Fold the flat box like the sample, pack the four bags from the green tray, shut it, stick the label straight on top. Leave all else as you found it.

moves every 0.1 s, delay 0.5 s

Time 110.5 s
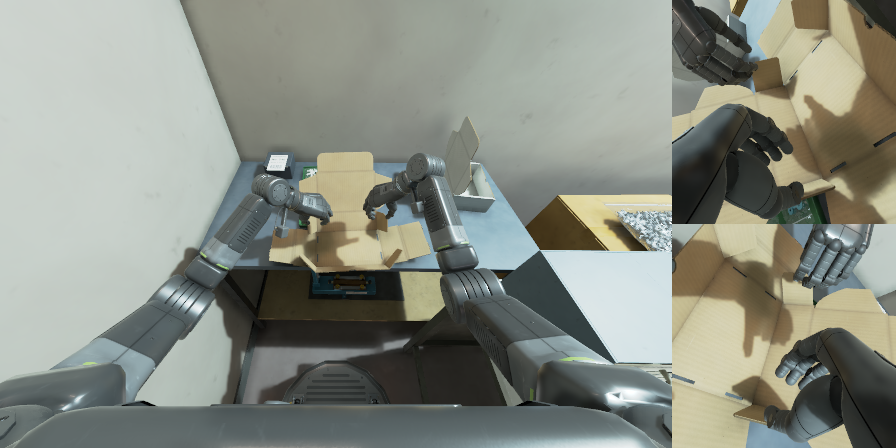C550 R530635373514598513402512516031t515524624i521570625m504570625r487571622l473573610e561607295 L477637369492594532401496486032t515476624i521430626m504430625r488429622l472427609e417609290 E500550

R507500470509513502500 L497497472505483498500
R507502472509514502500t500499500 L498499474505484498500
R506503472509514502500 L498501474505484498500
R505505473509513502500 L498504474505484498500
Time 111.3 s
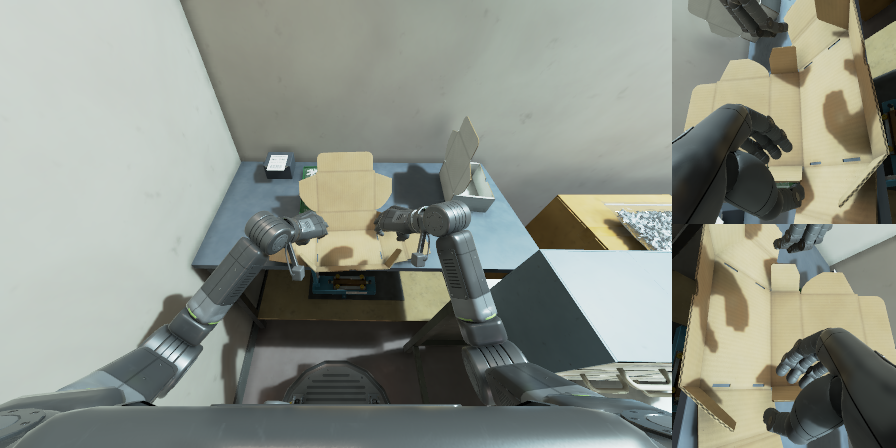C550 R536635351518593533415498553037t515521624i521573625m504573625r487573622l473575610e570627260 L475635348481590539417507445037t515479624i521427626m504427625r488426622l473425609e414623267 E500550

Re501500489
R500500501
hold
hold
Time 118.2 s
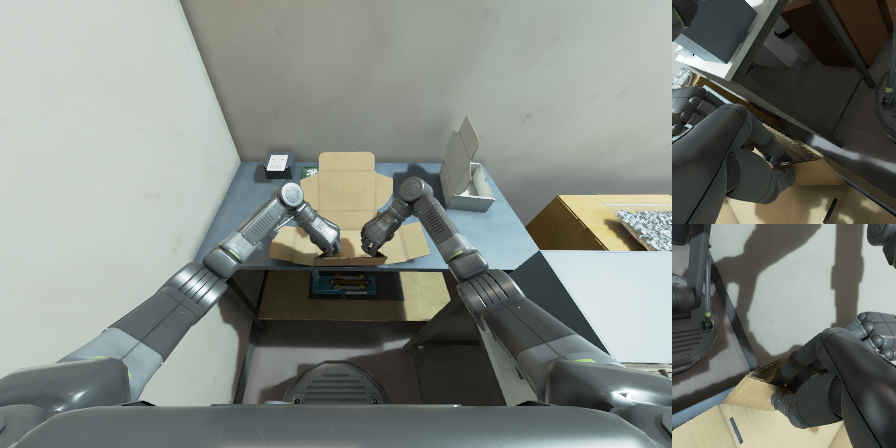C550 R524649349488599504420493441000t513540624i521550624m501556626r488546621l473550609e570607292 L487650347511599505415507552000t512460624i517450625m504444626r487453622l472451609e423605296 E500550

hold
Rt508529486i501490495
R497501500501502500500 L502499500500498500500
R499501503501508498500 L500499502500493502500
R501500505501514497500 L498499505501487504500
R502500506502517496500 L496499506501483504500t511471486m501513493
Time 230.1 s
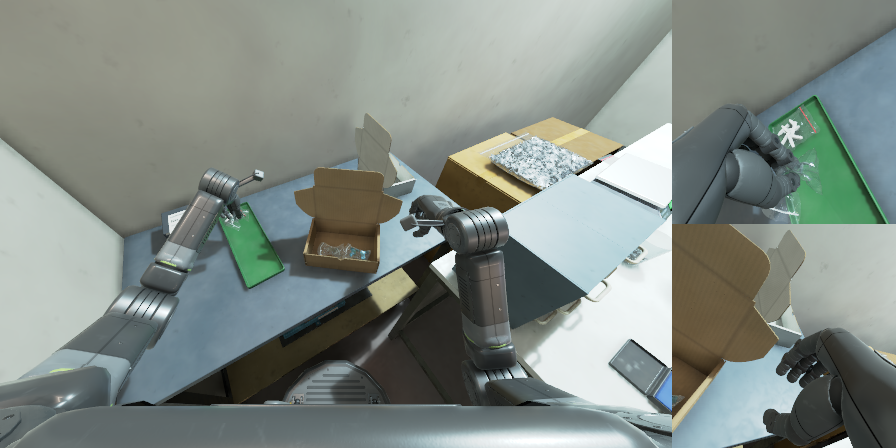C550 R547613346494597525506476597038t515520624i521573625m504574625r487574622l473576609e569627259 L415636378502600501557500418000t515466625i522451625m504451625r487453622l472451609e403607284 E500550

L555496487504519493500e509508496
L554496487504519493500
L554496487504519494500
L555496487504518494500
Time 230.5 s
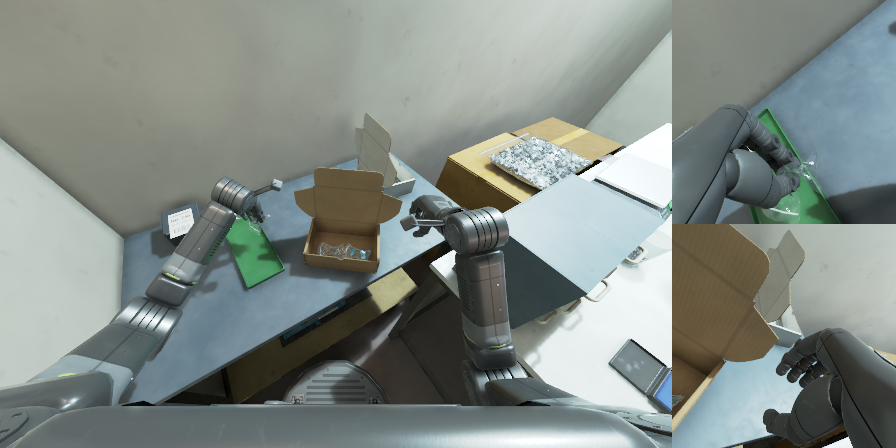C550 R547613346494597525506476597038t515520624i521573625m504574625r487574622l473576609e568627259 L438635373510599505533501406000t515466625i522451625m504451625r487453622l472451609e405612280 E500550

L554496487504518494500
L555496487504519493500
L553496487504519493500
L554496487504519494500
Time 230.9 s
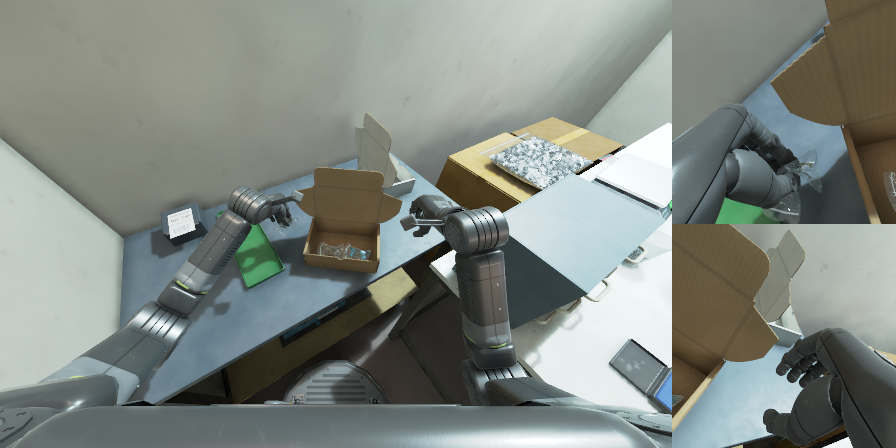C550 R547613346494597525506476597038t515520624i521573625m504574625r487574622l473576609e568627259 L461634367520598506506505400000t515466625i522451625m504451625r487453622l472451609e409615279 E500550

L553496488504518494500
L553498488504518494500
L545506489503515494500
L536516492503512495500e507497506
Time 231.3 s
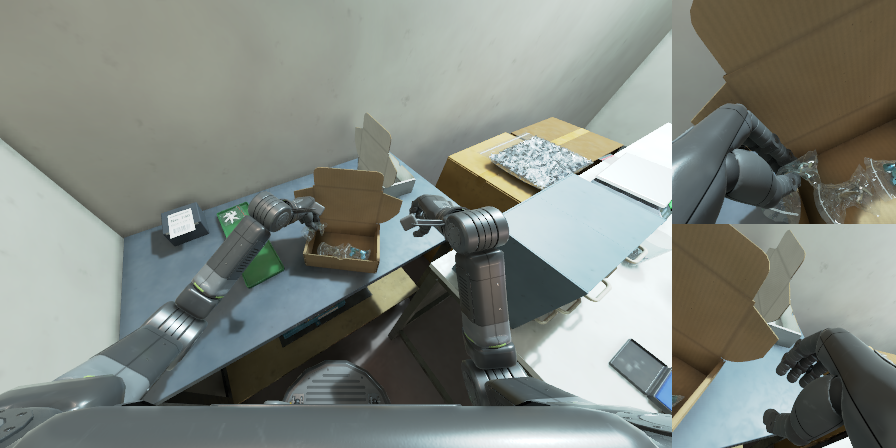C550 R547613346494597525506476597038t515520624i521573625m504574625r487574622l473576609e568627259 L484632362531595505480511403000t515466625i522451625m504451625r487453622l472451609e416617280 E500550

L519532495502507497500e497497502
L504543498e497502495
L498543499
L498535499m500503499r500500499
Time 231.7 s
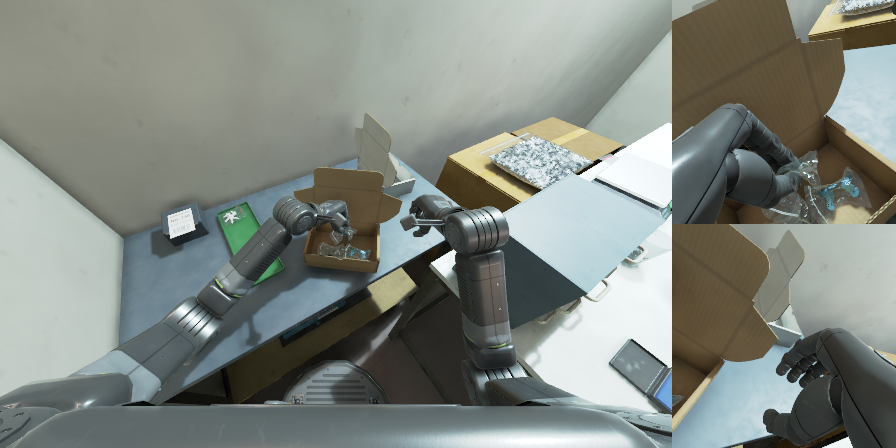C550 R547613346494597525506476597038t515520624i521573625m504574625r487574622l473576609e568627259 L504632358538592501460518410000t515466625i522451625m504451625r487453622l472451609e422617282 E500550

L499518499t501490497i499500500m500496500r499493500l498494501
Lt500503499i500487501m500489500r499482501l498483501
Lt500513500i500479501m500479501r498475500l499475500
Lt500516500i500478498m500482500r500481500l502480499
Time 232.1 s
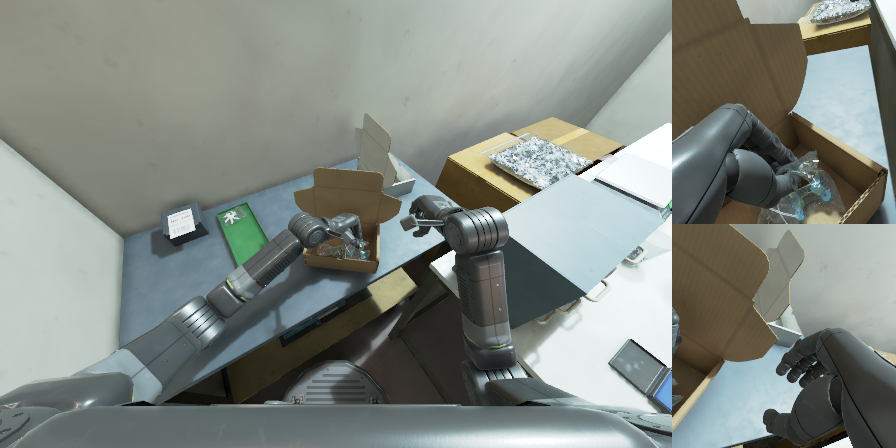C550 R547613346494597525506476597038t515520624i521573625m504574625r487574622l473576609e568627259 L511649356541591500453521415000t515466625i522451625m504451625r487453622l472451609e423618281 E500550

Li500485499m500487500r501489499
Lt500505500i500494499m500493500l502495499
Lt500501500
hold
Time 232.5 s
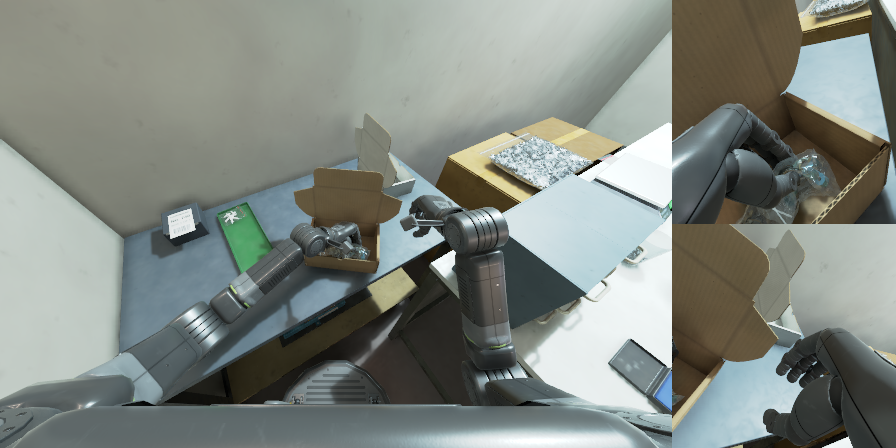C550 R547613346494597525506476597038t515520624i521573625m504574625r487574622l473576609e568627259 L511653356541591500453521414014t515469624i521440626m504440625r486437623l470436611e424619280 E500550

hold
hold
hold
hold
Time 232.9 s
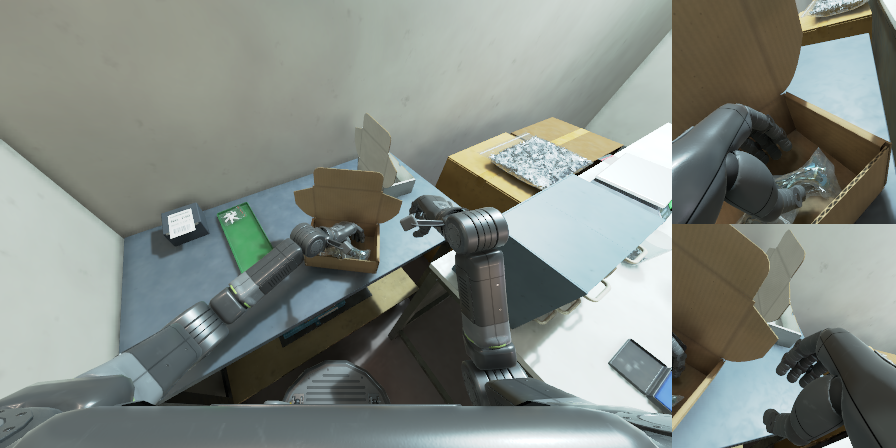C550 R547613346494597525506476597038t515520624i521573625m504574625r487574622l473576609e568627259 L511653356541591500453521414040t515481624i521426625m504426625r487426622l473424609e424619280 E500550

hold
hold
hold
hold
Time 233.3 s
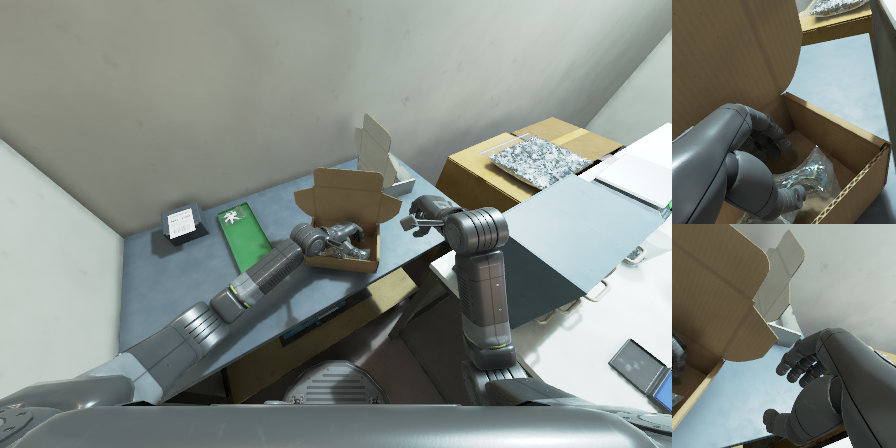C550 R547613346494597525506476597038t515520624i521573625m504574625r487574622l473576609e568627259 L511653356541591500453521414040t515481624i521426625m504426625r487426622l473423609e424619280 E500550

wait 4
L500478499t500502500i500498500m500498500r500497500l500498500
L498458500500500501500t500503500i500497500m500497500
L490454502499497502500i500497500r500497500l500497500
L479466503498494504500t500502500i500498500m500498500r500498500
L465481504498491506500t500502500i500498500r500498500l500498500
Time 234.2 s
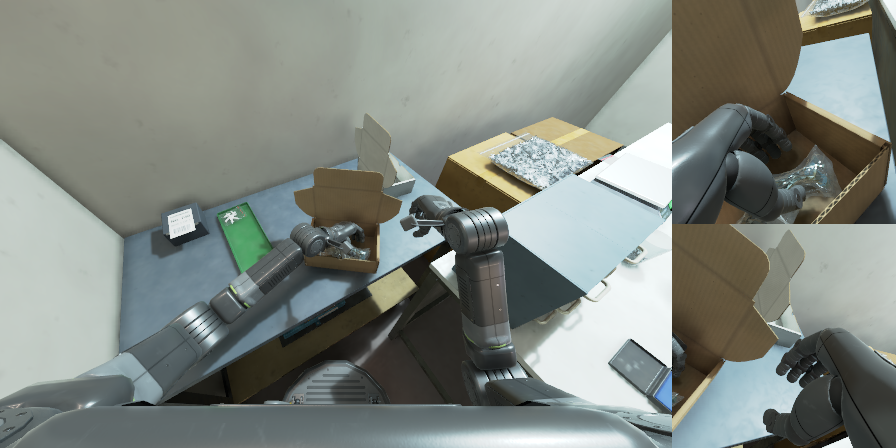C550 R547613346494597525506476597038t515520624i521573625m504574625r487574622l473576609e568627259 L511653356541591500453521414040t515481624i521426625m504426625r487426622l473423609e424619280 E500550

L455492506498488508500t500502500m500498500r500498500l500498500
L449498507497486509500
L448499508497486509500t500502500i500498500m500498500r500498500l500498500
L448500507497486509500l500499500
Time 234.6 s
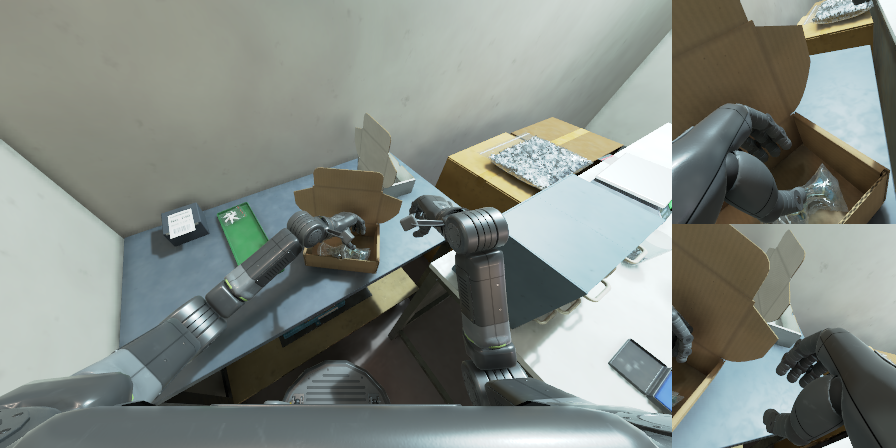C550 R547613346494597525506476597038t515520624i521573625m504574625r487574622l473576609e568627259 L509639357539592500455520413045t515483624i521423625m504423625r487423622l473421609e421616283 E500550

L449499508497486509500t500502500m500499500l500499500
L449499508497485509500l500499500e481491500
L450499509497485509500i500498500m500498500r500498500l500498500
L450500511497486508500t500501500l500499500
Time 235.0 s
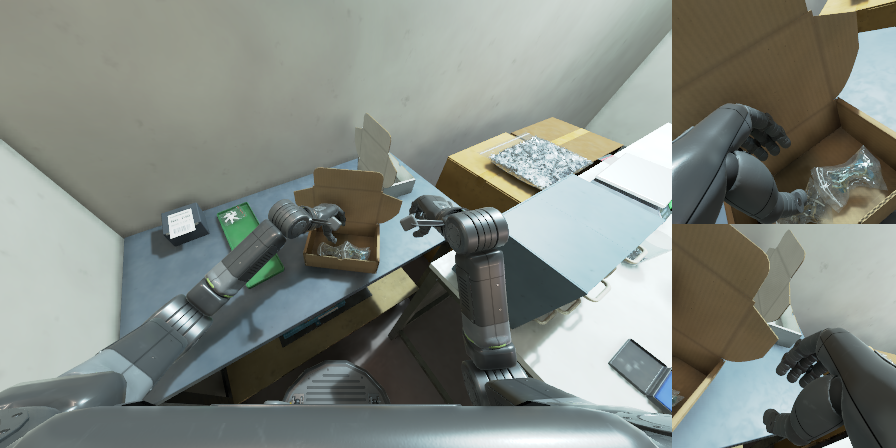C550 R547613346494597525506476597038t515520624i521573625m504574625r487574622l473576609e568627259 L490636360529596503469512406049t515485624i521422625m504421625r487421622l473419609e413614282 E500550

L451501513497486507500t500501500l500499500
L451502515498486507500
L452503516498486506500i500501500m501501500r500501500l500501500
L453504518498486505500l500501500
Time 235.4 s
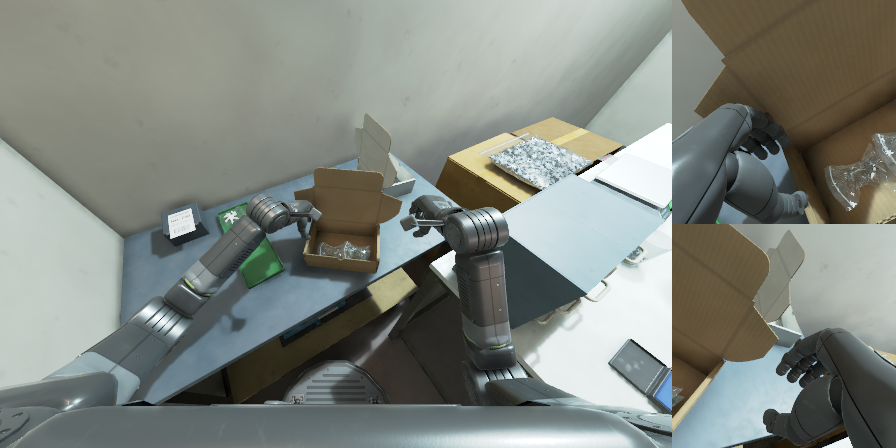C550 R547613346494597525506476597038t515520624i521573625m504574625r487574622l473576609e568627259 L468636363515599503489505401052t515487624i521420625m504420625r487420622l472417609e405611281 E500550

L454505520499486503500t500499500l500502500
L455505523499486502500t500494500i500502500m500501500l500501500
L455506524500486502500t500498500m500502500r500502500l500501500
L456506526500486502500t500496500i500503500
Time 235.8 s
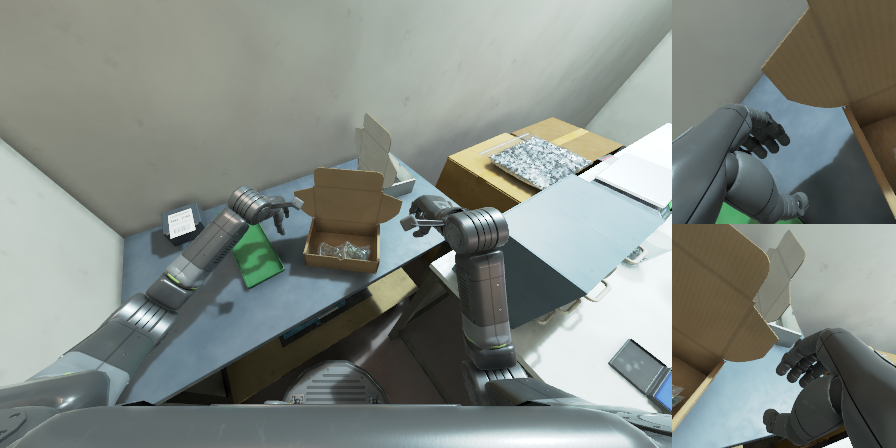C550 R547613346494597525506476597038t515520624i521573625m504574625r487574622l473576609e568627259 L447637369505600502509501400054t515488624i521418625m504418625r487418622l472416609e401608282 E500550

L457507527500486501500t500501500i500501500m500502500l500501500
L457507528501486500500l500501500
L457508527501486500500t500501500r500502500l500502500
L457508527501486501500t500499500i500501500m500501500
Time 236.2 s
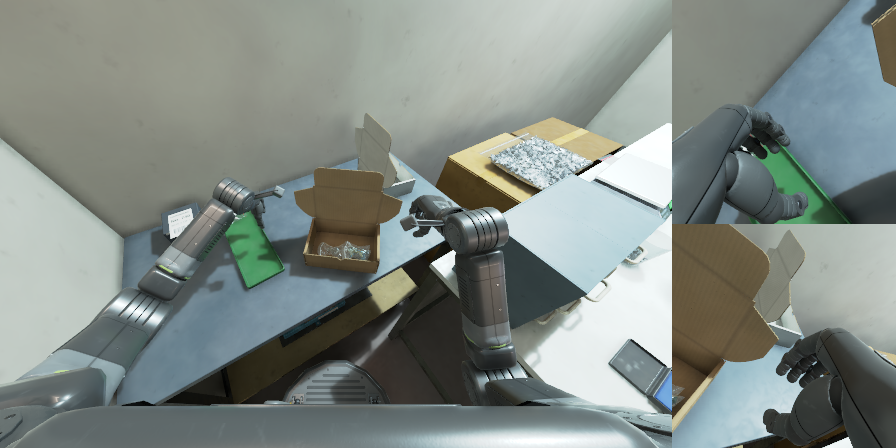C550 R547613346494597525506476597038t515520624i521573625m504574625r487574622l473576609e569627259 L427640378501600500529499404050t515485624i521420625m504420625r487419622l472418609e401605285 E500550

L461507526501487501500t500499500
L475503516501492501500
hold
L500498500
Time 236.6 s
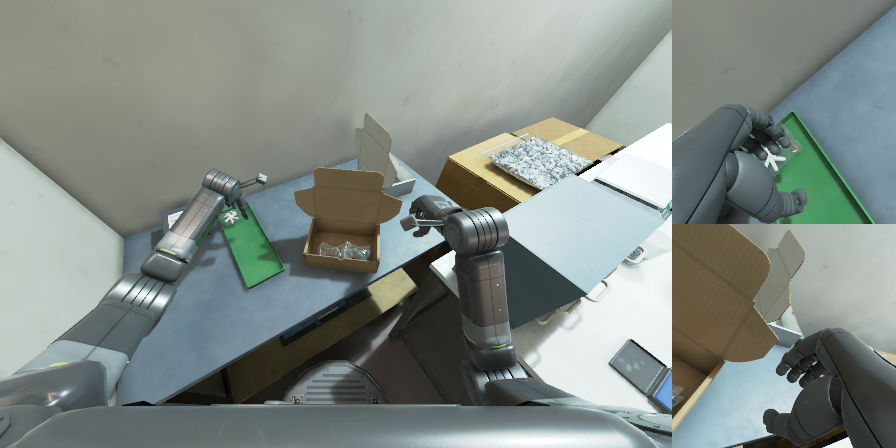C550 R547613346494597525506476597038t515520624i521573625m504574625r487574622l473576609e569627259 L409643390501600500548499412048t515485624i521422625m504422625r487421622l472419609e404600292 E500550

L501498498500500500500
L500499499
hold
hold
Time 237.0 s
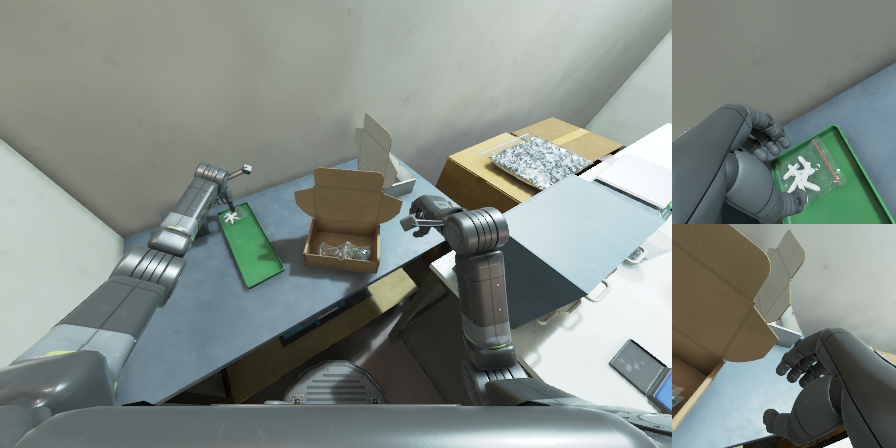C550 R547613346494597525506476597038t515520624i521573625m504574625r487574622l473576609e569627259 L395646398500600500560500420047t515484624i521422625m504422625r487422622l472420609e408594299 E500550

hold
L501511498
L501524498
L501527498
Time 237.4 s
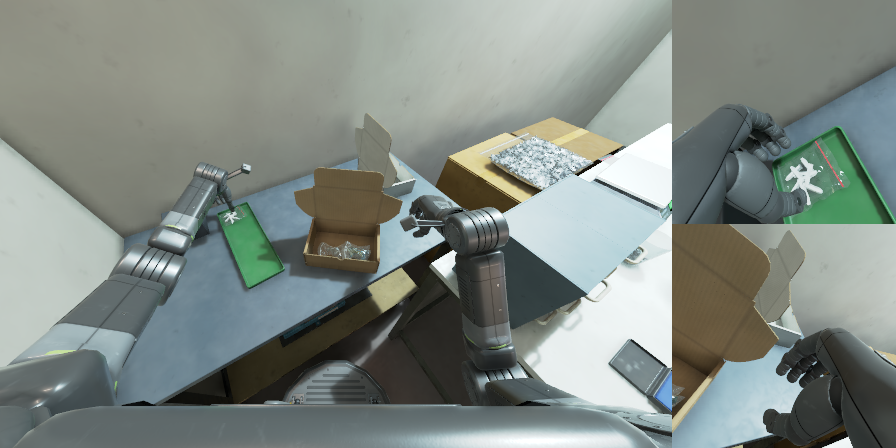C550 R547613346494597525506476597038t515520624i521573625m504574625r487574622l473576609e569627259 L395646399500600500560500420047t515484624i521422625m504422625r487422622l472420609e408593300 E500550

L501521499
L501516499
L500511499
L500506499
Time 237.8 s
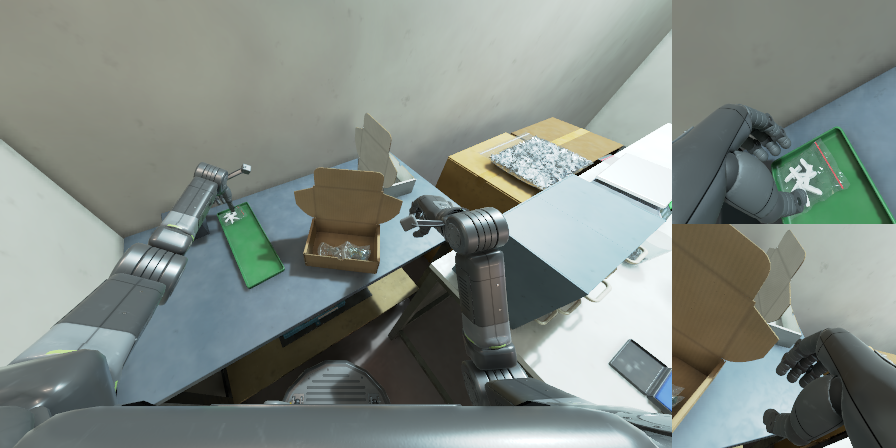C550 R547613346494597525506476597038t515520624i521573625m504574625r487574622l473576609e569627259 L395650399500600500560500420047t515484624i521422625m504422625r487422622l472420609e410594300 E500550

hold
Lm499500500
Lt500498500i500502500m499503500r500503500l500503500
Lt500495500i500504500m500505500r500505500l500505500
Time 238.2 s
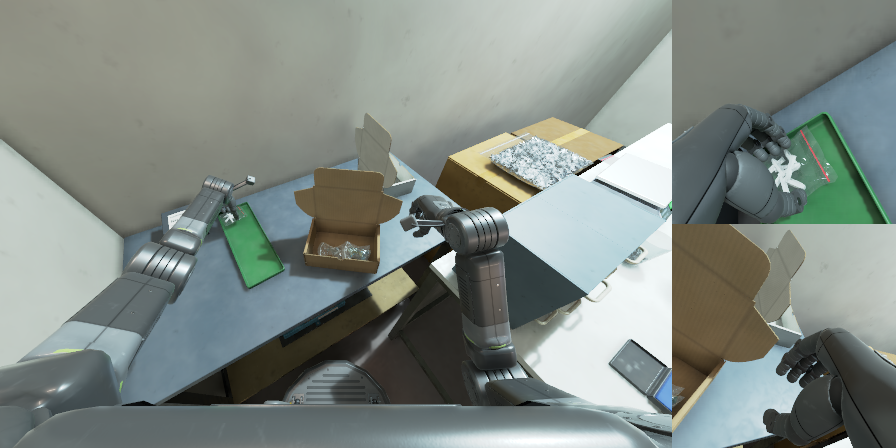C550 R547613346494597525506476597038t515520624i521573625m504574625r487574622l473576609e569627259 L395659398500600500560500420047t515484624i521423625m504423625r487422622l472420609e413594301 E500550

Li500504500m500505500r500505500l500505500
Lt500495500i500504500m500505500r500505500l500505500
Lt500496500i500504500m500505500r500505500l500505500
Lt500495500i500504500m500505500r500505500l500505500
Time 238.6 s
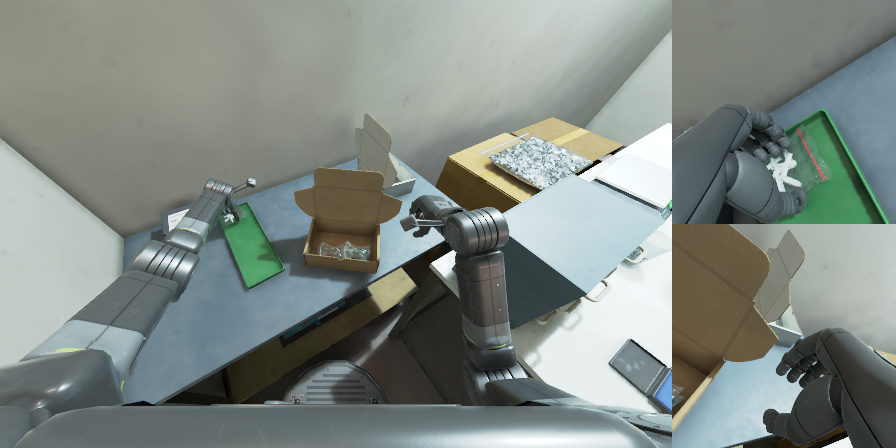C550 R547613346494597525506476597038t515520624i521573625m504574625r487574622l473576609e569627259 L395660399500600500560500420046t515484624i521423625m504423625r487422622l472420609e413594301 E500550

Lt500495500i500504500m500505500r500505500l500505500
Lt500495500i500504500m500506500r500505500l500505500
Lt500494499i500504500m500506499r500505500l500505500
Lt500494499i500504500m500506499r500505500l500505500
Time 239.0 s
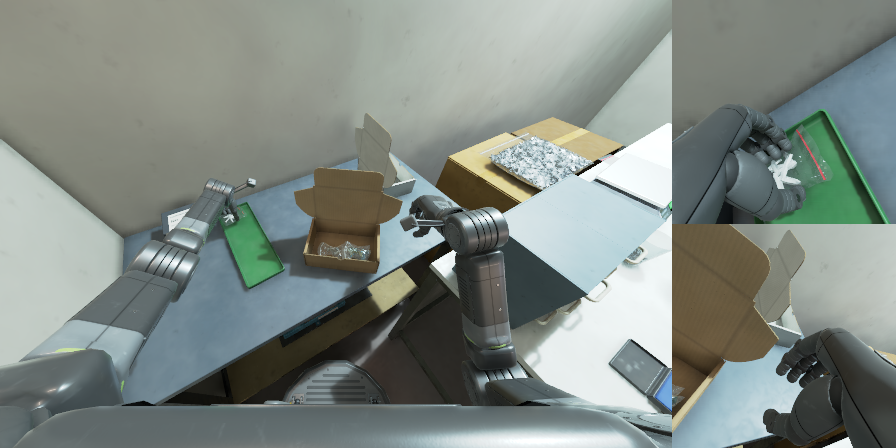C550 R547613346494597525506476597038t515520624i521573625m504574625r487574622l473576609e569627259 L395660399500600500560500420037t515480625i521427625m504428625r487428622l472427609e413594301 E500550

Lt500494499i500505500m500506499r500506500l501505500
Li500505500m500505500r500506500l501505500
Lt499495500i500505500m500505500r500506500l500505500
Lt499495500i500506500m500506500r500506500l500505500
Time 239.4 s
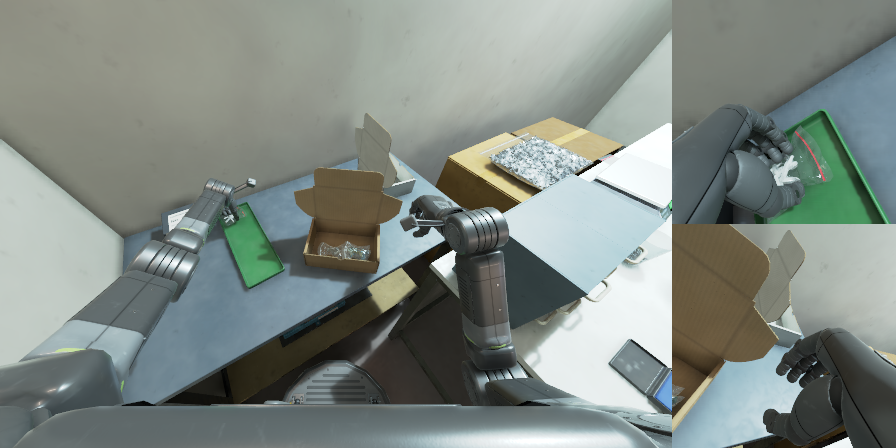C550 R547613346494597525506476597038t515520624i521573625m504574625r487574622l473576609e569627259 L395660399500600500560500420029t515476625i521431625m504433626r487434622l472433609e413594301 E500550

Lt499494500i500506500m500506500r500506499l500505500
Lt500493499i500507499m501507499r500507499l500505500
Lt500492499i500507499m501507499r501506499l500505500
Lt500492499i500507499m500507499r501506500l500505500
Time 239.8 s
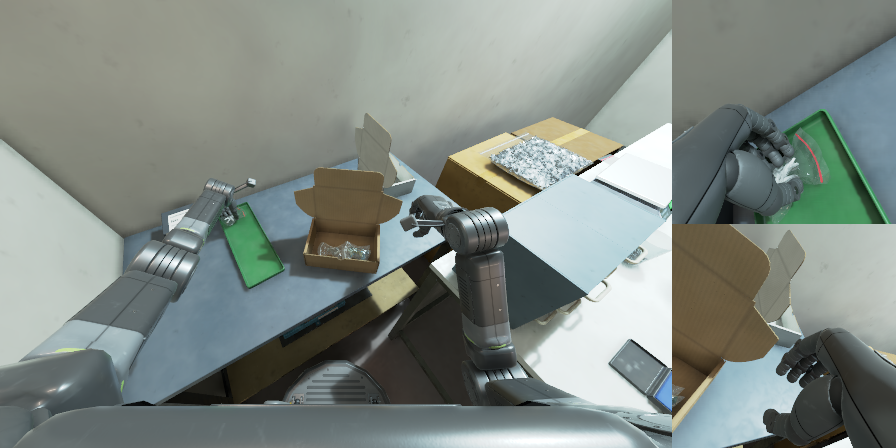C550 R547613346494597525506476597038t515520624i521573625m504574625r487574622l473576609e569627259 L395660399500600500560500420021t516473624i521435626m504438626r487441622l473439609e413594301 E500550

L501500498t500498499m500507499l500505500
Li500506500m500507499
Li500506500m500507499
Li500507499
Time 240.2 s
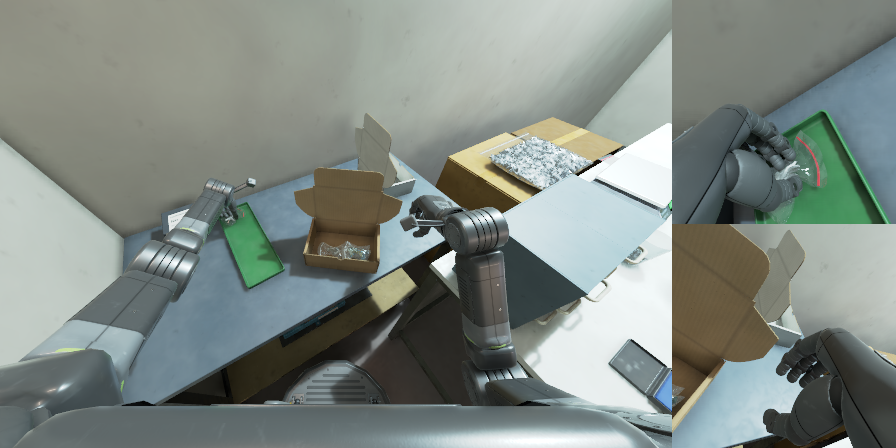C550 R547613346494597525506476597038t515520624i521573625m504574625r487574622l473576609e569627259 L395660399500600500560500420013t515470625i521440626m504443626r487448622l472446609e413594301 E500550

Lt499495499i499504498m500503498
Lt500489498i499506498m501504498
Lt501483496i499507497m501505497
Lt501481495i499507497m501506497
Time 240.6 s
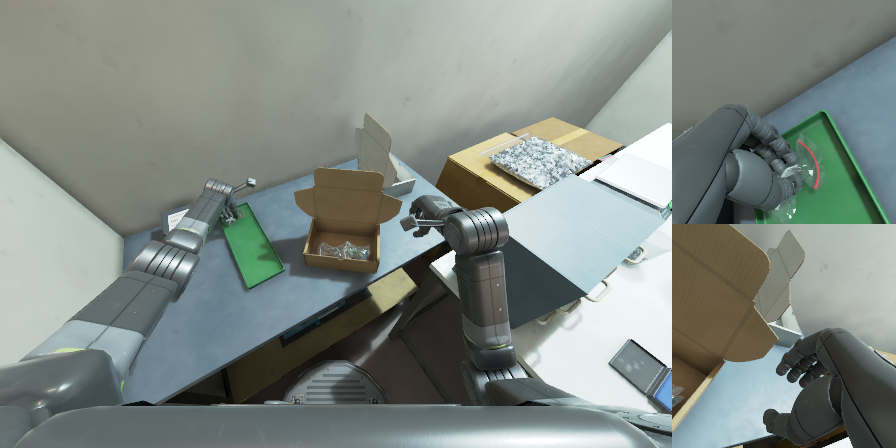C550 R547613346494597525506476597038t515520624i521573625m504574625r487574622l473576609e569627259 L395660399500600500560500420008t516470625i521445626m504448627r488452622l472451609e413594301 E500550

L500498499t501482495i499508497
L500491499m501506497
L501482499
L502469497t502483495e484501493
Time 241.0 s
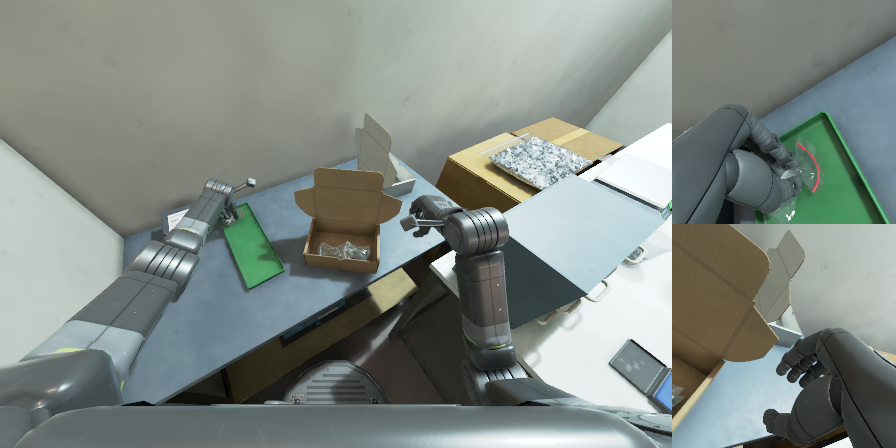C550 R547613346494597525506476597038t515520624i521573625m504574625r487574622l473576609e569627259 L395660398500600500560500420004t515469625i521451625m504450626r488453622l472451609e413594301 E500550

L503460495e481499492
L504454494m500507497
L505454494
L504469495t502483494
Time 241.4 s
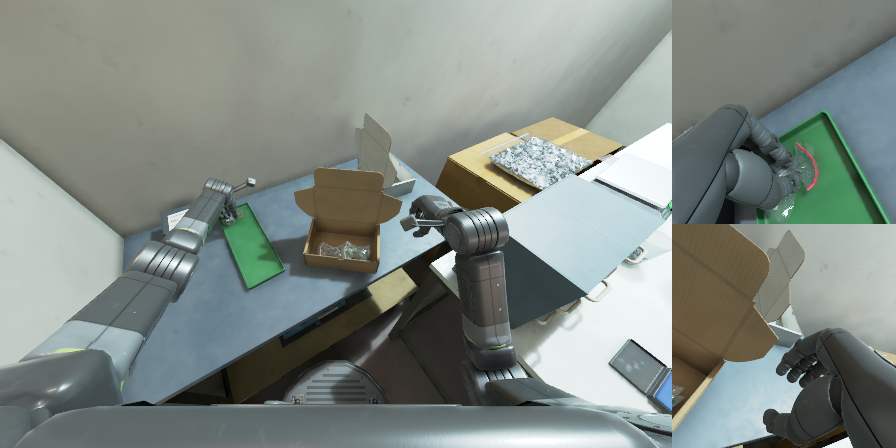C550 R547613346494597525506476597038t515520624i521573625m504574625r487574622l473576609e569627259 L395658398500600500560500420001t515467625i520450625m504451626r488453622l472451609e412595300 E500550

hold
hold
L500499500t502483495
hold
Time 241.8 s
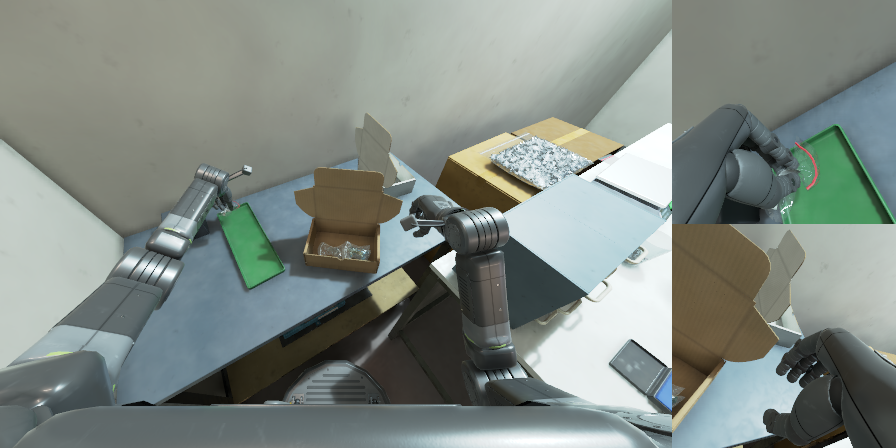C550 R547613346494597525506476597038t515520624i521573625m504574625r487574622l473576609e569627259 L397642397500600500560500420001t515467625i520450625m504451626r488453622l472451609e405594297 E500550

hold
hold
Lt502482494i500510496
hold
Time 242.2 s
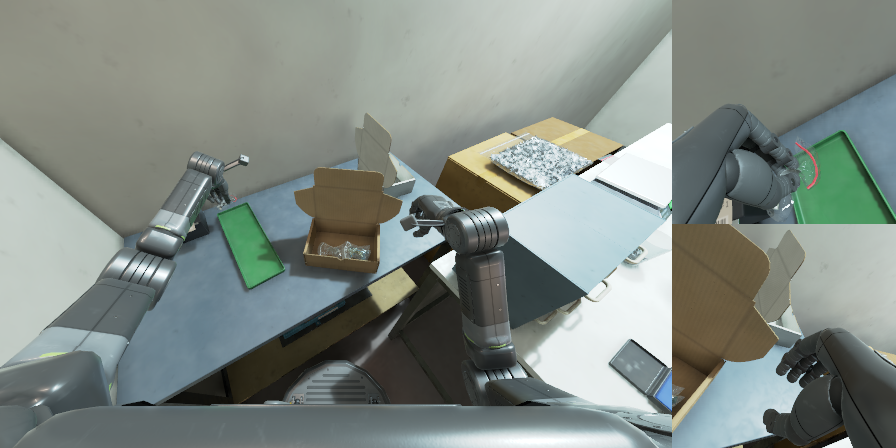C550 R547613346494597525506476597038t515520624i521573625m504574625r487574622l473576609e569627259 L397637396500600500560500420001t515466624i520450625m504451626r488453622l472451609e404594297 E500550

hold
hold
hold
hold
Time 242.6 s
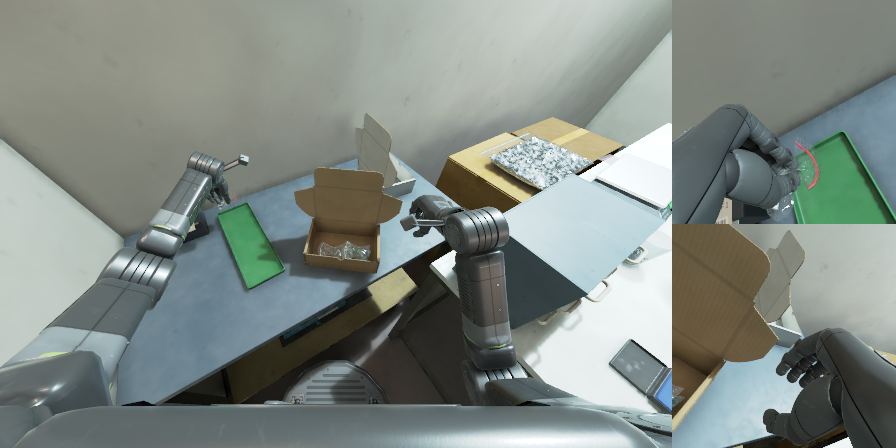C550 R547613346494597525506476597038t515520624i521573625m504574625r487574622l473576609e569627259 L397637396500600500560500420001t515466625i520450625m504451626r488453622l472451609e404593297 E500550

hold
hold
hold
hold
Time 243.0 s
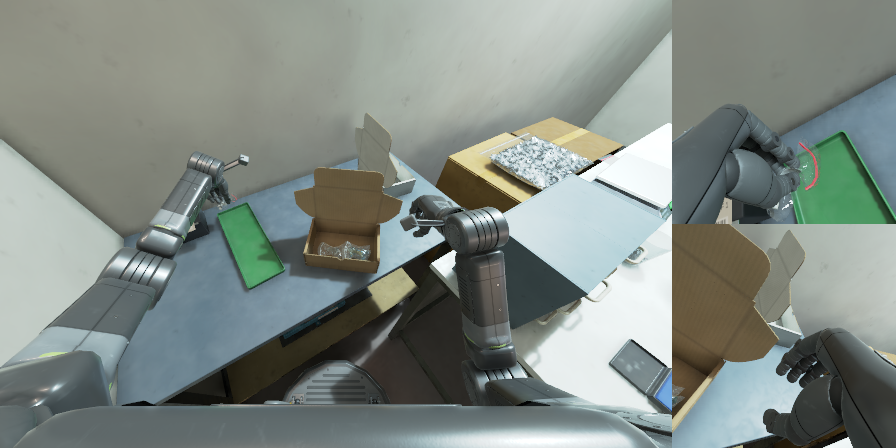C550 R547613346494597525506476597038t515520624i521573625m504574625r487574622l473576609e569627259 L397637396500600500560500420000t515466625i522450625m504451626r488453622l472451609e404593297 E500550

hold
hold
hold
hold
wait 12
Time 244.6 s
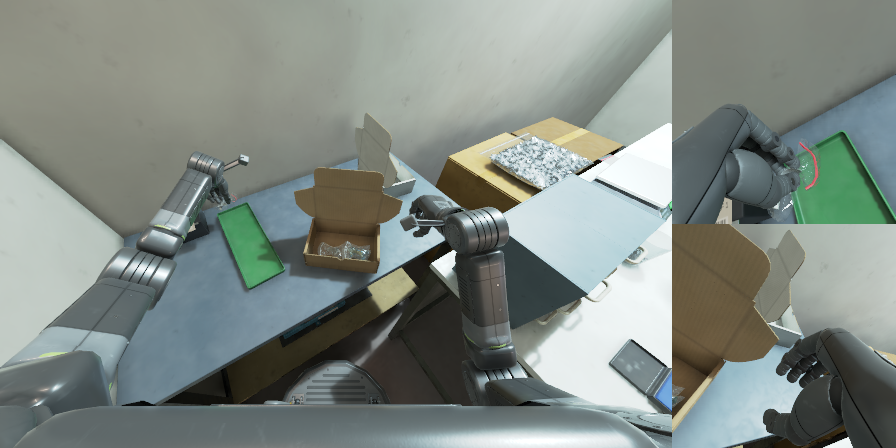C550 R547613346494597525506476597038t515520624i521573625m504574625r487574622l473576609e569627259 L397637396500600500560500420000t515466625i522451625m504451626r488453622l472451609e404593297 E500550

R497503499500492498500 L519496488500506500500
R494507500500485496500 L537494477500512500500
R494509499500482495500 L546494470500515500500
R494508499500481495500 L545493470500515500500
R493509499500481495500 L546494471500515500500e493511484
R493509500500481496500 L546494472500515500500
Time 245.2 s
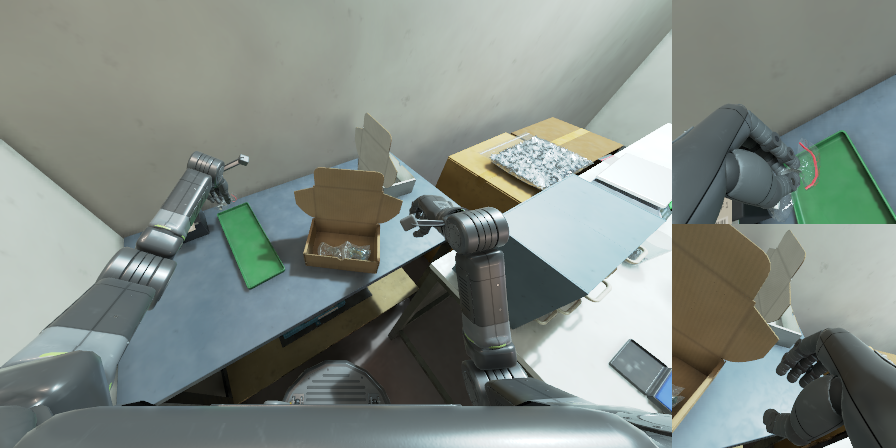C550 R546613346494597525502476597038t515520624i521573625m504574625r487574622l473576609e570627259 L400636395500600500558500418000t515466625i522451625m504451626r488452622l472451609e403595296 E500550

R493509500500481496500 L546494473500515500500
R493508500500481496500 L547495474500515499500
R493508499500481495500 L548495476500515499500
R493509499500482495500 L548495478500515499500
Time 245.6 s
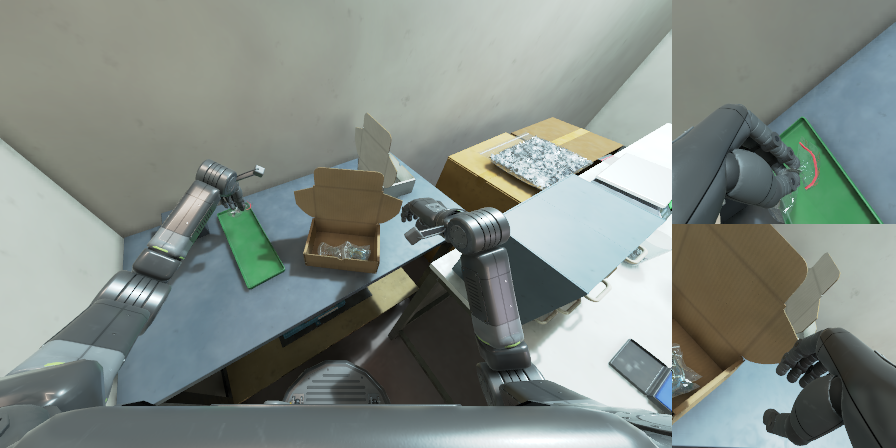C550 R543617346495597523474477594038t515520624i521573625m504574625r487574622l473576609e577625258 L418634383500600501539501408000t515466625i522451625m504451626r488452622l472451609e400602288 E500550

R492508500500482496500 L548496480500515499500
R492509500499481496500e506494509 L549497482501515498500
R493508500499481495500 L550498484501516498500
R492508499500481495500 L550498487501516498500
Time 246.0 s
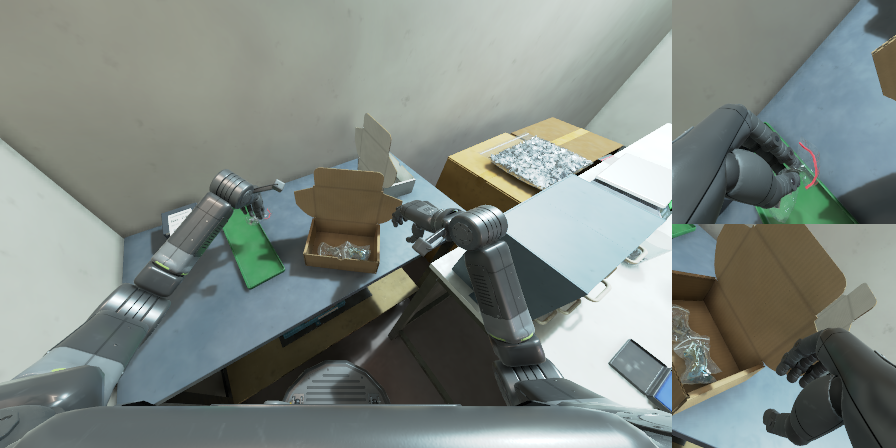C550 R540622347496598521448480583038t515520624i521573625m504574625r487574622l473576609e583622259 L438632373500600501519501402000t515466625i522451625m504451626r488452622l472451609e400606284 E500550

R492508499500482496500 L550498489502515498500e516502508
R492509499500482496500 L551499489502515498500
R492508499500481495500 L551499490502515498500
R492509499500481495500 L549502490502515498500
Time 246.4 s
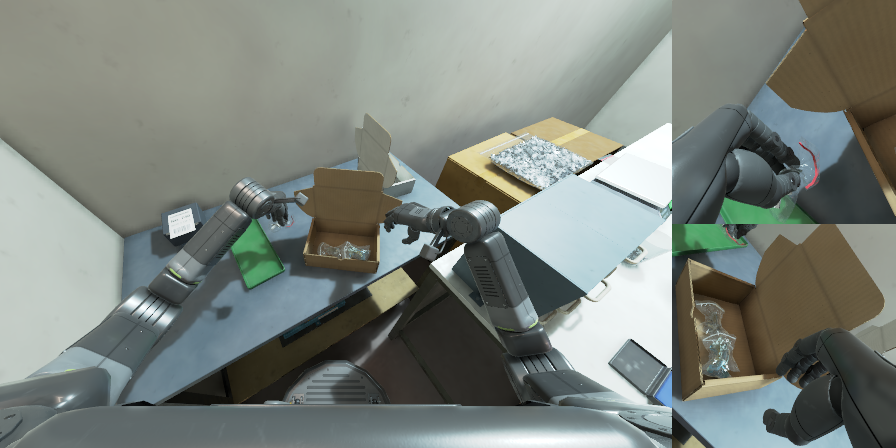C550 R537626347497598519426485566038t515520624i521573625m504574625r487574622l473576609e586619263 L458631365502600502497502400000t515466625i522450625m504451626r488452622l472451609e405609284 E500550

R492509500500481495500 L538513492501512498500
R492508500500481496500 L523526494501507498500
R491508499499481496500 L510537497501503499500
R491508498499482495500 L502542498
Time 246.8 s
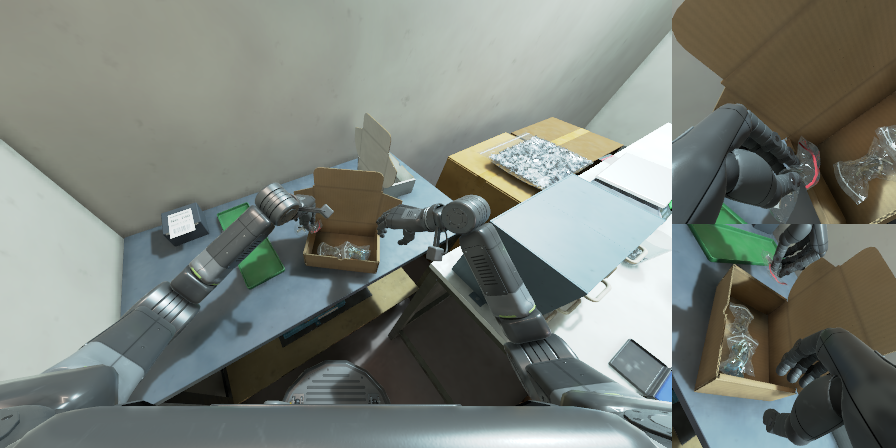C550 R534630347499598518411491544038t515520624i521573625m504574625r487574622l473576609e588616267 L479631361505600504475505403000t515466625i522450625m504452626r488453622l472451609e413610288 E500550

R491508499500482495500 L499539499
R492507500500483496500 L499530499t501483494i498509496m501506497
R495504499500489497500 L499516499t501491497i498501499m500498499r499494501l498494501
R498501499 Lt500504499i499487502m500487500r499484501l498483501
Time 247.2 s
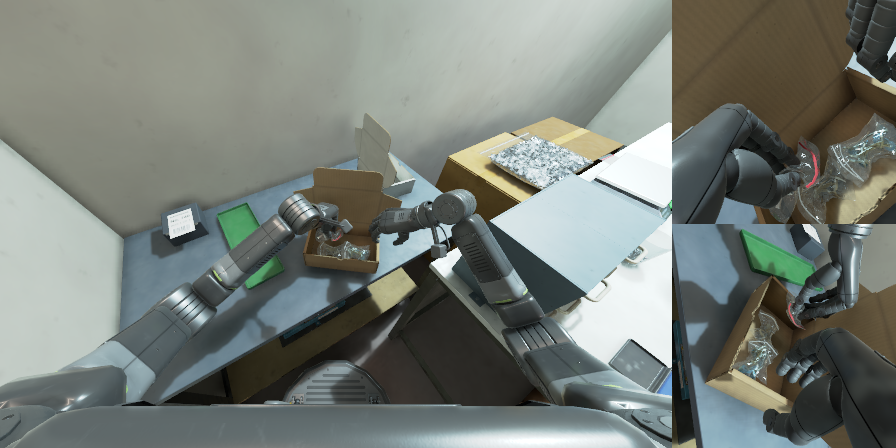C550 R530634347500598518402497518038t515520624i521573625m504574625r487574622l473576609e587613273 L491641359507600504464507407000t515466625i522450625m504452626r488453622l472451609e418613286 E500550

R499499499500499500500 L499499499500500500500t499514500i500478500m500478500r499473502l499475500
Lt499517500i500480499m501481500r501483499l502480499
Li500486498m501488499
Lt500505500i499495499m500494499r500496498l502495499
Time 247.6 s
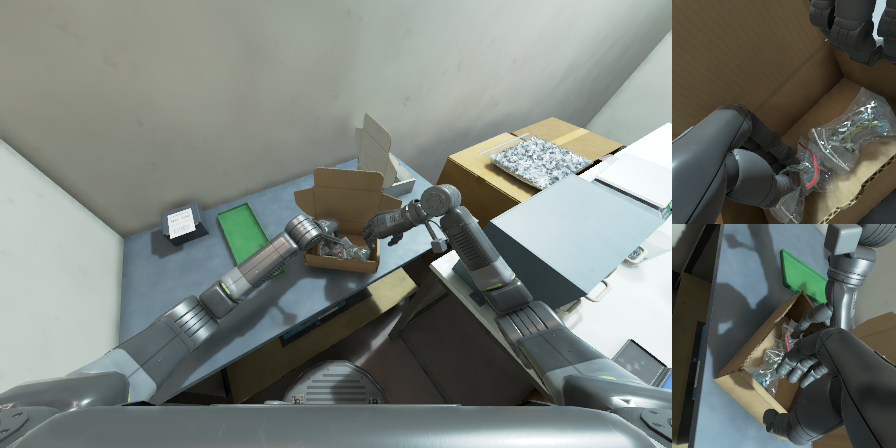C550 R528637347502598517400503495038t515520624i521573625m504574625r487574622l473576609e585611279 L491654359507600504463507407000t516465624i522449626m504451626r488451622l472450610e420616282 E500550

hold
Lr500497500
hold
hold
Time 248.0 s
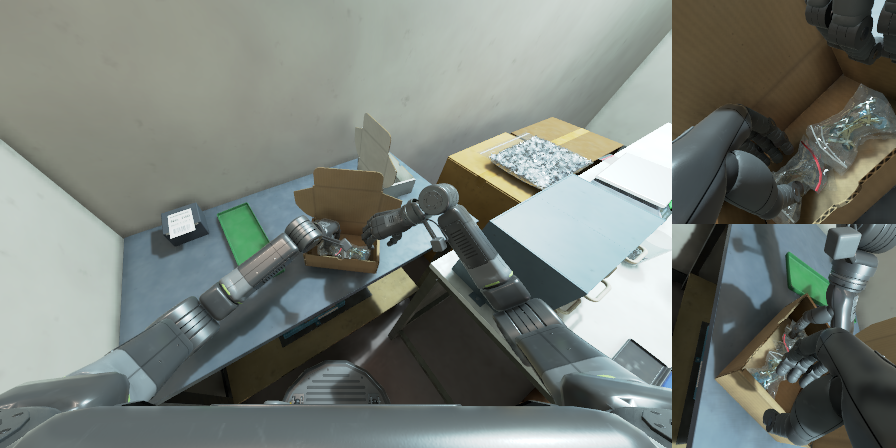C550 R528637347502598517400503494038t515520624i521573625m504574625r487574622l473576609e585611279 L491654359507600504463507407037t515480624i521427625m504429626r488429622l472426609e419616282 E500550

hold
hold
hold
R499499498
